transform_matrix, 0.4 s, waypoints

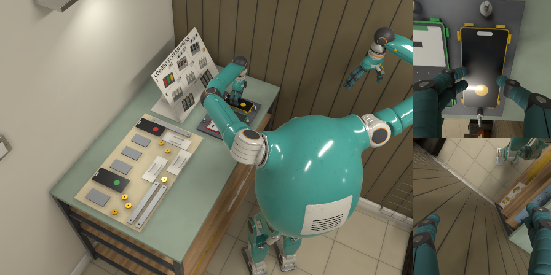R 267 -350 1153, 0 0 -100, 0 100 0, 126, tips 0 -75 146, 12 74 147, -12 74 147. L 573 92 852, -1 -1 -100, 75 -66 0, 43, tips 0 31 146, 12 -30 147, -12 -30 147. Base. Camera -711 571 2262, 60 -15 -79, -23 -97 0
right matrix: -1.000 0.000 0.000 0.267 0.000 1.000 -0.001 -0.350 0.000 -0.001 -1.000 1.153; gripper: 0.126; thumb: 0.000 -0.075 0.146; index: 0.012 0.074 0.147; middle: -0.012 0.074 0.147
left matrix: 0.660 0.751 -0.014 0.573 0.751 -0.660 -0.013 0.092 -0.019 -0.002 -1.000 0.852; gripper: 0.043; thumb: 0.000 0.031 0.146; index: 0.012 -0.030 0.147; middle: -0.012 -0.030 0.147
base: 0.000 0.000 0.000

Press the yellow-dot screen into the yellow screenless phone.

right matrix: -1.000 0.001 0.001 0.267 0.001 1.000 0.000 -0.350 -0.001 0.000 -1.000 1.153
left matrix: 0.660 0.751 -0.017 0.570 0.751 -0.660 -0.003 0.089 -0.014 -0.011 -1.000 0.848; gripper: 0.044
